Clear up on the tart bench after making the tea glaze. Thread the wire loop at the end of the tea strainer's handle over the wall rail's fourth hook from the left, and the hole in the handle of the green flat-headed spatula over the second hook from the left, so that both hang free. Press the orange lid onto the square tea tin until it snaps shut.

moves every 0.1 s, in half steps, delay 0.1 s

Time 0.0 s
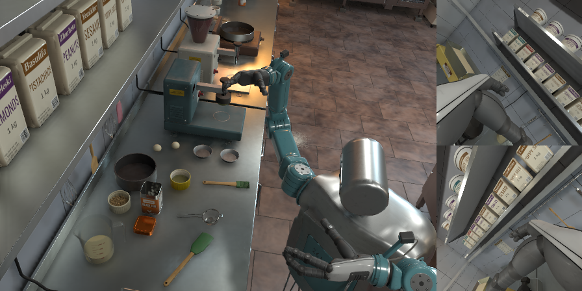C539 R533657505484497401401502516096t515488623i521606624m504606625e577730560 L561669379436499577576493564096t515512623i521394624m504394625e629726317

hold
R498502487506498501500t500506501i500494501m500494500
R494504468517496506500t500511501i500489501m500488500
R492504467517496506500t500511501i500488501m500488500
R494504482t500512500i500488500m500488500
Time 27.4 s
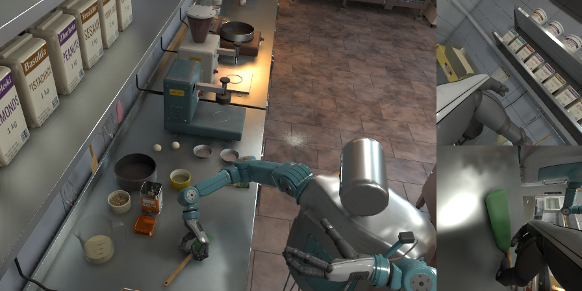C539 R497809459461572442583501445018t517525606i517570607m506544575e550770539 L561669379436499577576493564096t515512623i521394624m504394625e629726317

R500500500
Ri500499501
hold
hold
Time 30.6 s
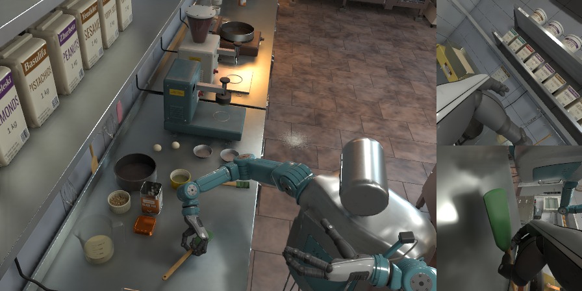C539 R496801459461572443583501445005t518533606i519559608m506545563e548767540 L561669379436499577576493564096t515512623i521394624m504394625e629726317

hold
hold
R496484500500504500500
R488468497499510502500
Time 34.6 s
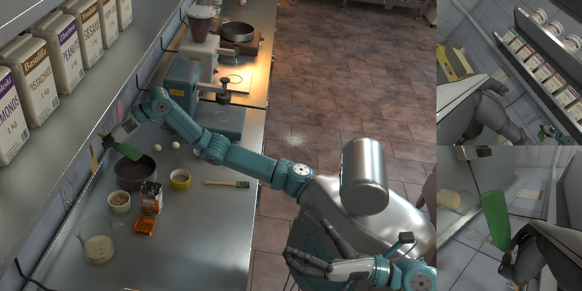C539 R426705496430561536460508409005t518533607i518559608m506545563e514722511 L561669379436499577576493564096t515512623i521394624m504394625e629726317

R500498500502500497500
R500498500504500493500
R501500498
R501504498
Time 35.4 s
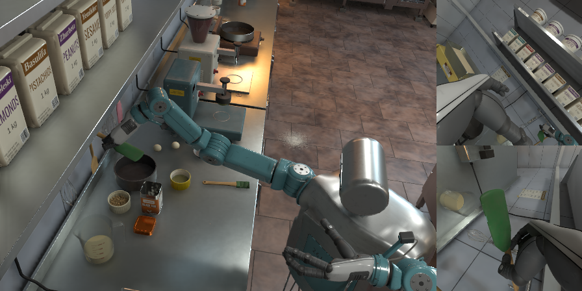C539 R426706496431563537460511409005t518533607i518559608m506545563e514721510 L561669379436499577576493564096t515512623i521394624m504394625e629726317

R499514502
R499518502502500504500
R499526506505498510500
R497536510507494519500
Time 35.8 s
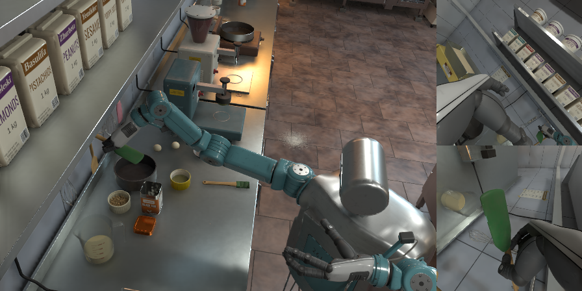C539 R426709496431562538460511409005t518533607i518559608m506545563e514724512 L561669379436499577576493564096t515512623i521394624m504394625e629726317

R495542516509490524500
R491544518510488530500
R489544519511486532500
R486544519511486535500
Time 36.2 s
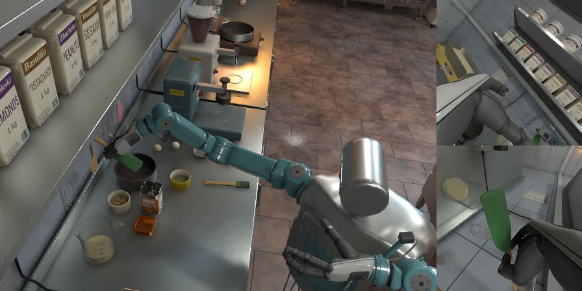C539 R424717499419546537464510407005t518533607i518559608m506545563e520734524 L561669379436499577576493564096t515512623i521394624m504394625e629726317

R481542519511488535500t499503498
R477540519510490537500
R473540517509490536500
R470538515509488536500
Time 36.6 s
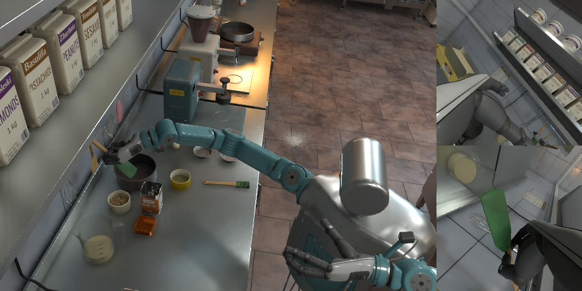C539 R420725503408520532469510405005t518533606i518559608m506545563e531734538 L561669379436499577576493564096t515512623i521394624m504394625e629726317

R466534514508490537500i501495498
R464532513508492537500
R464528513506494536500
R463522510505494534500i501495497
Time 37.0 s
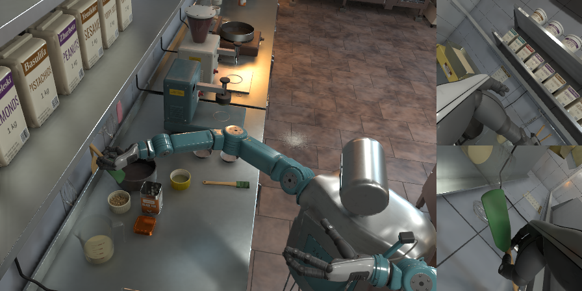C539 R413731506404493526474508404005t518533606i518559608m506545563e533735540 L561669379436499577576493564096t515512623i521394624m504394625e629726317

R458518507507494535500t499504498i501494497
R455518505506496536500i501493496
R457518505505500534500t500506497i502492496
R465514504504500528500i502491495
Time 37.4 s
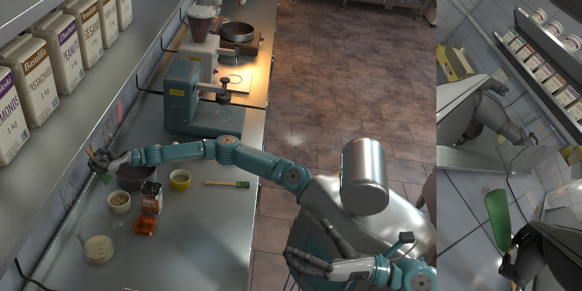C539 R404735508408467521475506403005t517533606i518559608m506545563e526742531 L561669379436499577576493564096t515512623i521394624m504394625e629726317

R475508503502500520500t500507496m500500499
R485504502502502513500
R491502504501502505500
R496500502t500505498i501492496
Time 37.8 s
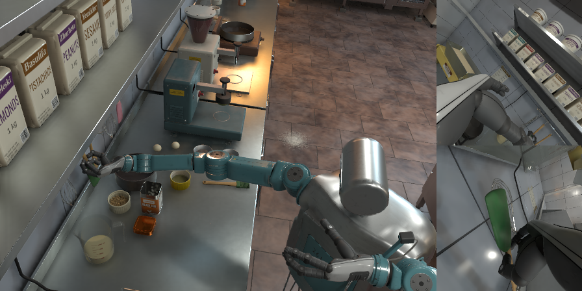C539 R399736508414452520475504403004t517533606i519559608m506545563e517746516 L561669379436499577576493564096t515512623i521394624m504394625e629726317

Rt499502499i500495497
hold
Rm500500501
hold
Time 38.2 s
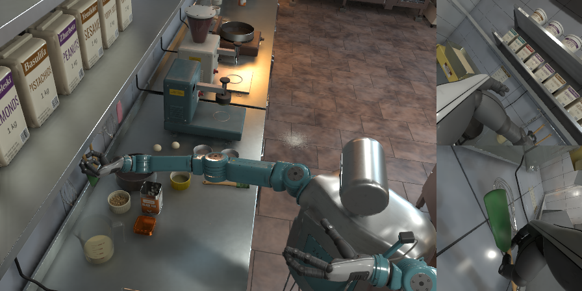C539 R398736509415452520475504403005t517533606i518559608m506545562e517746514 L561669379436499577576493564096t515512623i521394624m504394625e629726317

Rt500502500i501496499
Rt500498504i500502506m500499506
Rt500485514i498518516m499498526
Rt499469517i500537516m498523553
Rt499464512i502537508m498559553
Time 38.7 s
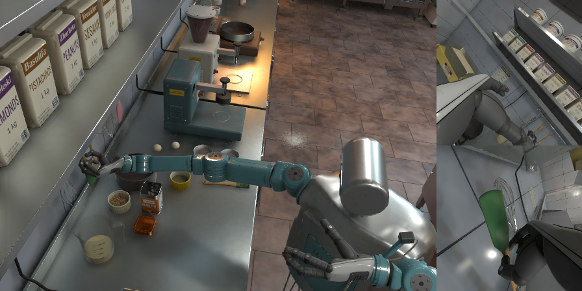C539 R398736509415452520475504403010t517528612i517565617m506542572e517746514 L561669379436499577576493564096t515512623i521394624m504394625e629726317

Rt499473504i502524501m499555533
Rt499484498i503512498
Rm500516500
Rm500510499
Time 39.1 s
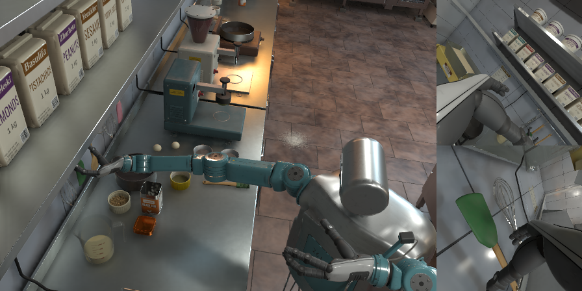C539 R398736509415452521475504403094t516491624i519603625m504597626e517745514 L561669379436499577576493564096t515512623i521394624m504394625e629726317

hold
Ri501501500
hold
hold
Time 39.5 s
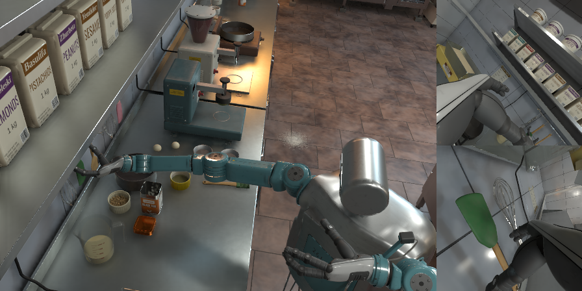C539 R398736509415452521475504403096t515488623i521606624m504606625e517745514 L561669379436499577576493564096t515512623i521394624m504394625e629726317

Re500510496
hold
hold
Re499510495
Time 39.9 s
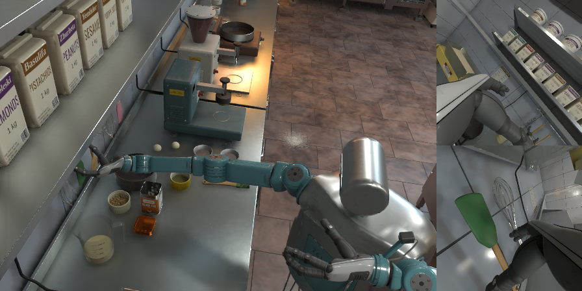C539 R398736509415452520475504403096t515488623i521606624m504606625e517747513 L561669379436499577576493564096t515512623i521394624m504394625e629726317

R500500500t500503501i500497501m500497500
R508504498498502499500e515528518
R524500496497502498500e535542550
R540498496491506495500
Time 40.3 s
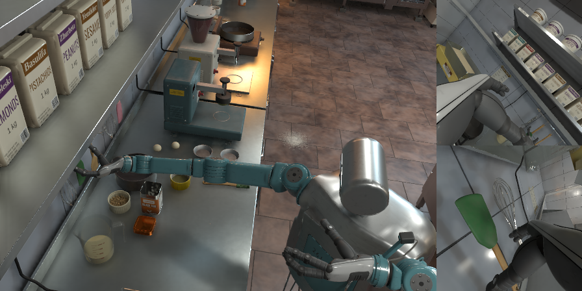C539 R399736508415452521474504403096t515490623i521604625m504604625e518750514 L561669379436499577576493564096t515512623i521394624m504394625e629726317

R552498492487508490500
R561502488484508488500
R562506494478512482500
R560512501472518476500
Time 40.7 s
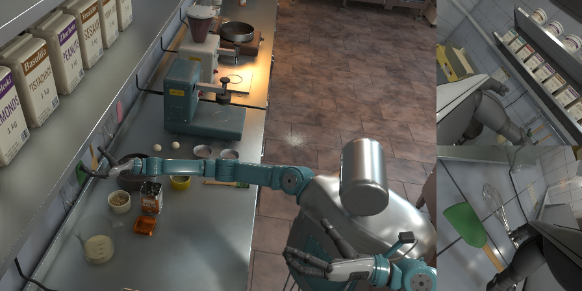C539 R409737507413460529469497405096t515491624i521603625m504604625e529761527 L561669379436499577576493564096t515512623i521394624m504394625e629726317

R553514509470522472500
R544516513468524471500
R534516514467524470500
R527514514468522469500
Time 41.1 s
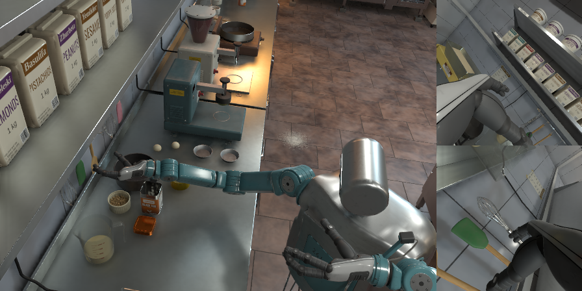C539 R420741509413486548454485412096t516491624i521603625m504604625e538776522 L561669379436499577576493564096t515512623i521394624m504394625e629726317

R525508513469522470500
R523504512468524471500
R525498508467526470500
R526494507468526471500
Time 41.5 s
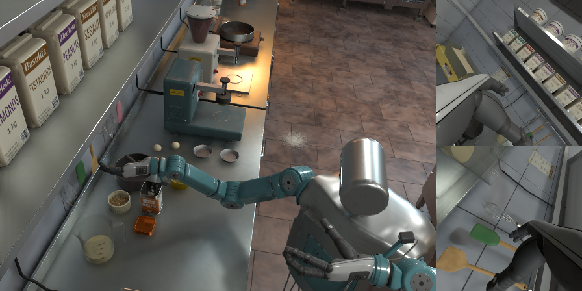C539 R426744512423517561436478426096t516491624i521603625m504604625e535781511 L561669379436499577576493564096t515512623i521394624m504394625e629726317

R528492503467528473500e462480447
R532492498467528473500e462474444
R532500489469528474500
R533510485468530476500
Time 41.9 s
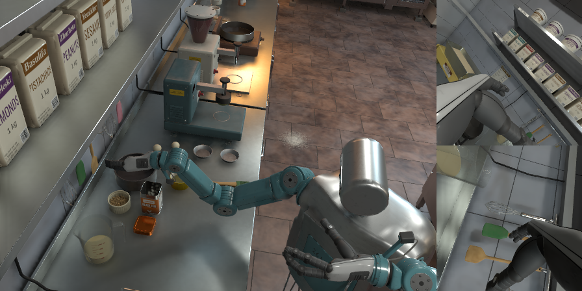C539 R433744513442547567419477446096t516491624i521603625m504604625e527777500 L561669379436499577576493564096t515512623i521394624m504394625e629726317

R532526478467532477500
R532544470469532479500e491496438
R529564464469532481500e504510437
R527580460469532481500
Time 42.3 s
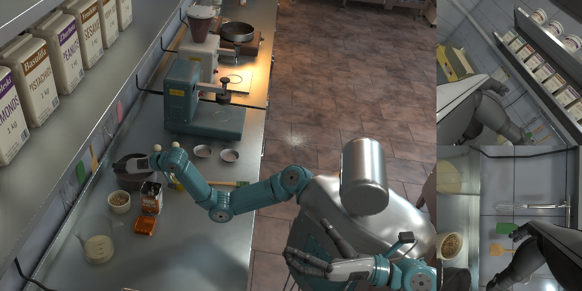C539 R441750509467570563406481471096t516491624i521603625m504604625e523774489 L561669379436499577576493564096t515512623i521394624m504394625e629726317

R524588461472530485500
R523594462473526486500
R520598463475524487500
R516598465477522488500
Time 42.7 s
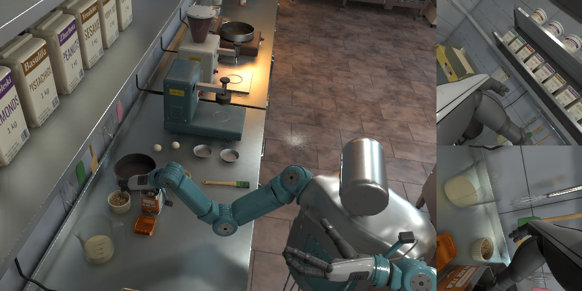C539 R447769500488585551401489496096t516491624i521603625m504604625e527779478 L561669379436499577576493564096t515512623i521394624m504394625e629726317

R512596472480520490500
R510590480485516491500
R505572489488512493500e519518500
R501550494491508495500e510512506
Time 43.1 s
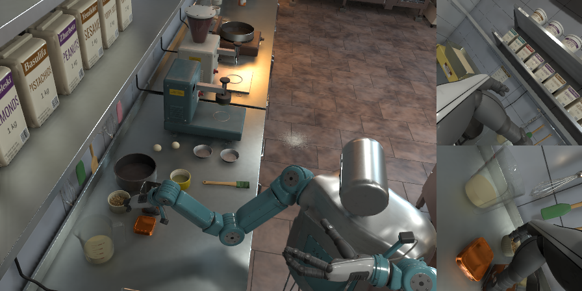C539 R451789493502592538401497512096t516491624i521603625m504604625e533784473 L561669379436499577576493564096t515512623i521394624m504394625e629726317

R501526498
hold
R500500500
hold
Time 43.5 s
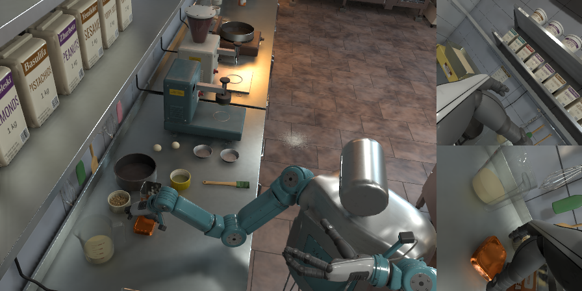C539 R451796492505594534401500515096t515491624i521603625m504604625e535786474 L561669379436499577576493564096t515512623i521394624m504394625e629726317

hold
R498510499
R498524499497502501500
R500532500
R500532500
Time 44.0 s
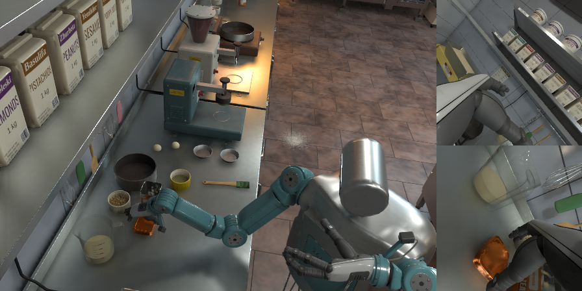C539 R451800492505594533401500516096t516491624i521603625m504604625e535787474 L561669379436499577576493564096t515512623i521394624m504394625e629726317

R500528500
R500522500e509508512
R500512500e503504514
hold
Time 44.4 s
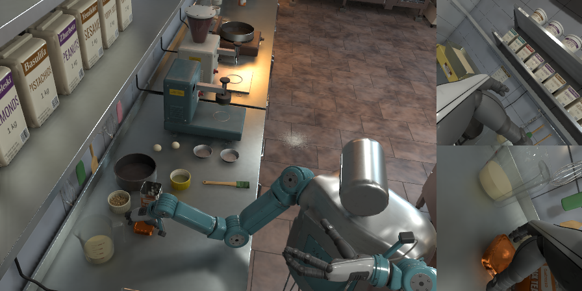C539 R451805492505594533401500516096t515491624i521603625m504604625e538788475 L561669379436499577576493564096t515512623i521394624m504394625e629726317

hold
hold
Rt500507500i500494500m500494500
hold
Rt500507500i500495500m500494500
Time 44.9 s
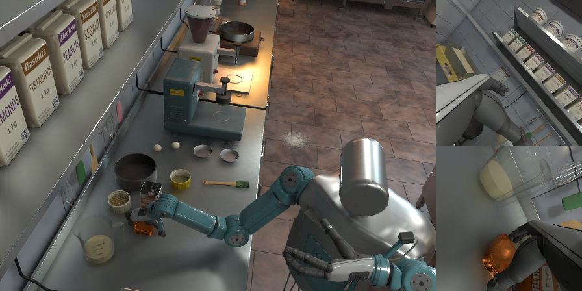C539 R451805492505594533401500516090t516495624i521599626m504600625e538789476 L561669379436499577576493564096t515512623i521394624m504394625e629726317

Rt499507500i500495500m500494500
Rt499507500i500494500m500494500
Rt500507500m500494500
Rt500507501i500498501m500498501
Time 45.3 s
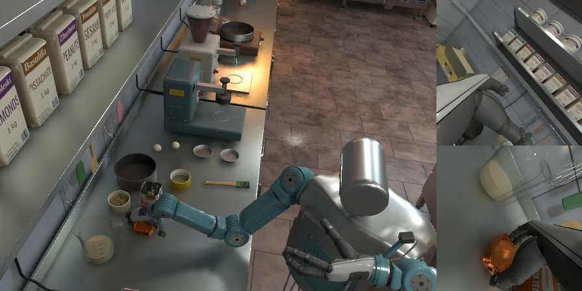C539 R451805492505594533401500516079t515501624i521594625m504594625e538789476 L561669379436499577576493564096t515512623i521394624m504394625e629726317

Rt501521500i499489501m500494500
Rt502534498i499479501m500489500
Rt502539495i499474499m500486499
R500498500m500486499
R500488500
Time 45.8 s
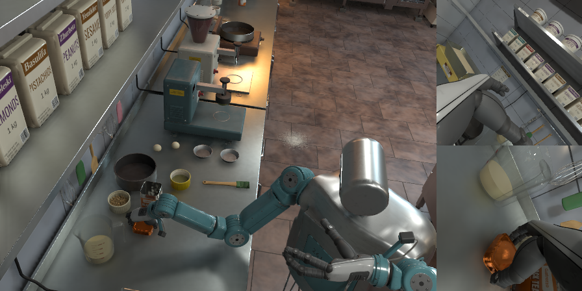C539 R451805492505594533401500516076t515503625i521594626m504594625e538789476 L561669379436499577576493564096t515512623i521394624m504394625e629726317

R500476500
R500464500
R500460500
R500464500
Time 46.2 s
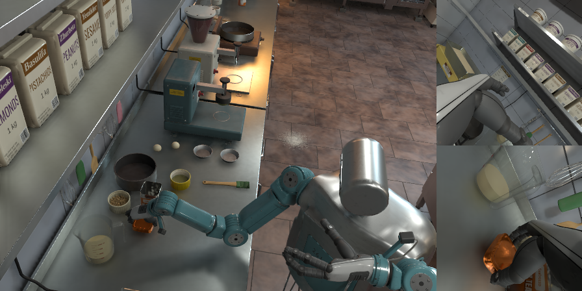C539 R451801492505594533401500516075t515504625i521594625m504594625e536787476 L561669379436499577576493564096t515512623i521394624m504394625e629726317

R500476500
R500488500
hold
hold
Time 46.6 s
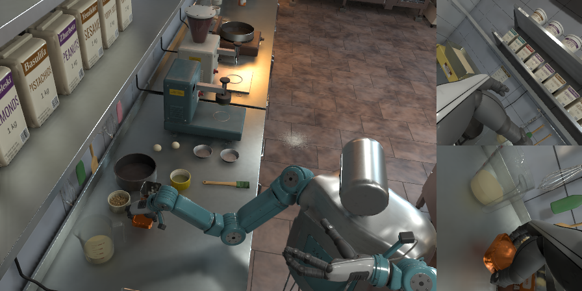C539 R451795492505594533401500516075t515504625i521594625m504594625e534785475 L561669379436499577576493564096t515512623i521394624m504394625e629726317

R500484500
R504466498500498500500
R512442491499494502500
R524424484498492503500
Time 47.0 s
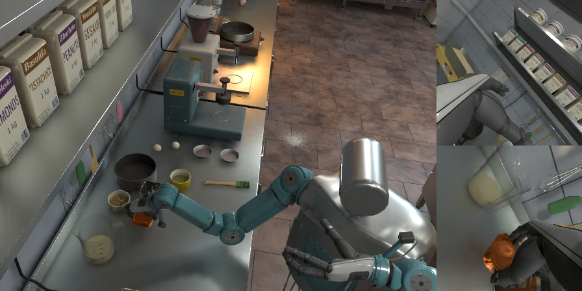C539 R451792492505594533401500516075t515504625i521594625m504594625e533784475 L561669379436499577576493564096t515512623i521394624m504394625e629726317

R537414473497486505500
R547414473495480509500
R536420494494474510500
R513430524494474510500
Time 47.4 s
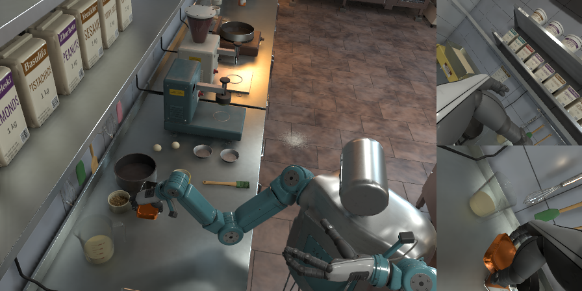C539 R458774487497595531400495506075t515504625i521594625m504594625e531782473 L561669379436499577576493564096t515512623i521394624m504394625e629726317

R481454559
R459478583500500500500
R459500594504512493500
R474514597506522490500
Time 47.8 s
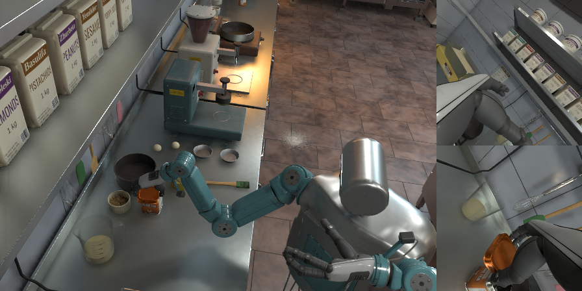C539 R456764498490595528401491495075t515504625i521594625m504594625e525776479 L561669379436499577576493564096t515512623i521394624m504394625e629726317

R495528581506526490500
R510540557508524491500
R512542533506518494500
R507534516502510497500
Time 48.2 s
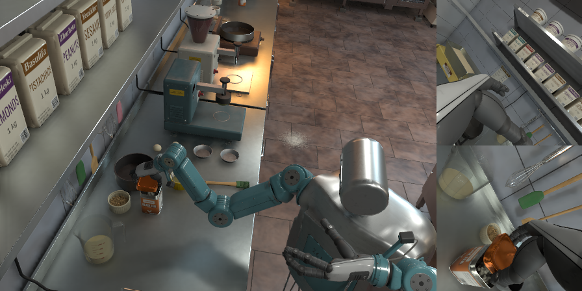C539 R454770515502594533401499511075t515504625i521594625m504594625e524775487 L561669379436499577576493564096t515512623i521394624m504394625e629726317

R504520505
hold
hold
hold
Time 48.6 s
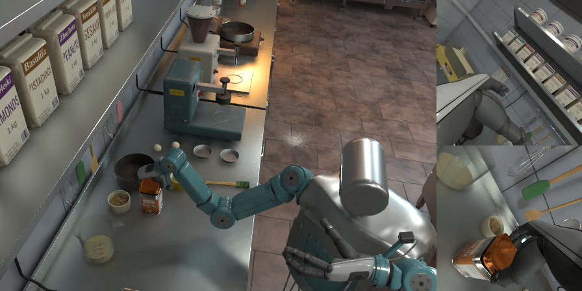C539 R455774517505594533401500516075t515504625i521594625m504594625e526778487 L561669379436499577576493564096t515512623i521394624m504394625e629726317

R499502497503500499500
R499506497504500500500
R501508498504500500500
R500508500
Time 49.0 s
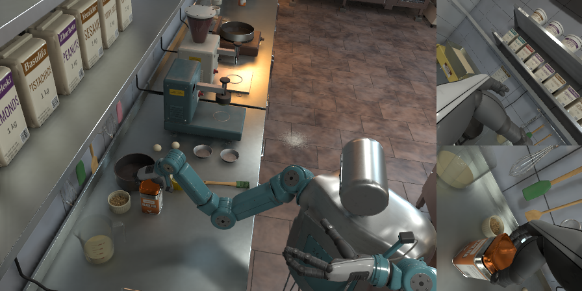C539 R455775517505593535401500516075t515504625i521594625m504594625e526778487 L561669379436499577576493564096t515512623i521394624m504394625e629726317

R500510500
R500512500
R500512500
R500512500
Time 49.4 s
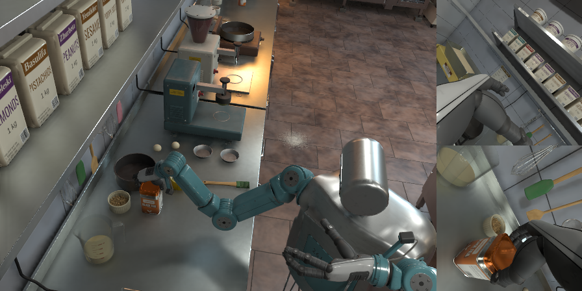C539 R455777517505593536401500516075t515504625i521594625m504594625e528780487 L561669379436499577576493564096t515512623i521394624m504394625e629726317

R500512500
R500510500
R500510500
R500512500
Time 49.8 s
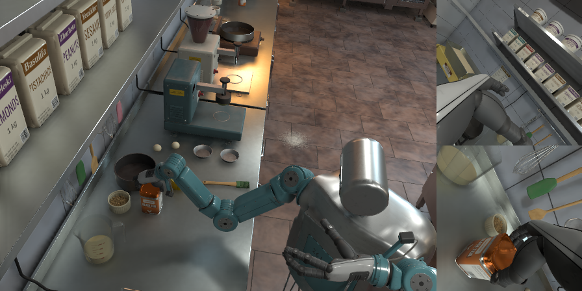C539 R455780517505593536401499516075t515504625i521594625m504594625e529781487 L561669379436499577576493564096t515512623i521394624m504394625e629726317

R500512500
R502512501
R502514501
hold
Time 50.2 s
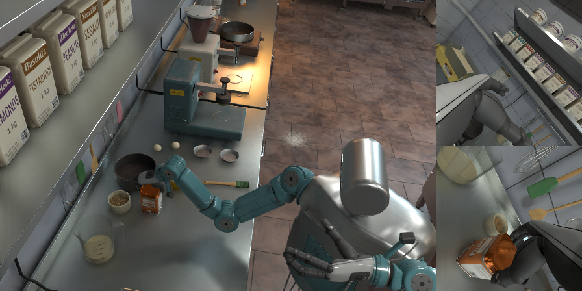C539 R455781517505593536401499516075t514504625i521594625m504594625e529782487 L561669379436499577576493564096t515512623i521394624m504394625e629726317

hold
R500520500
R500526500
R500532500
R501534503
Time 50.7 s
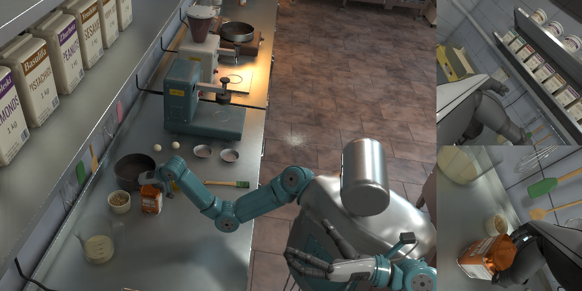C539 R455781516504593536401498516075t513504624i520593625m503594625e530782487 L562669379436499577576493564096t515512623i521394624m504394625e629726317

hold
R501530503
R501518503
R501504503
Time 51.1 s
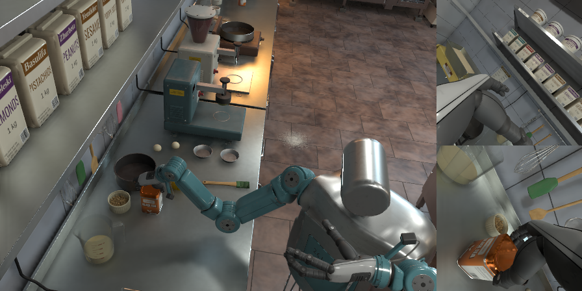C539 R455781516504593537401497516075t511504624i520593625m503594625e530782487 L562669378436499577576493564096t515512623i521394624m504394625e629726317

R501504503
hold
R500506500
R500506500t503539494
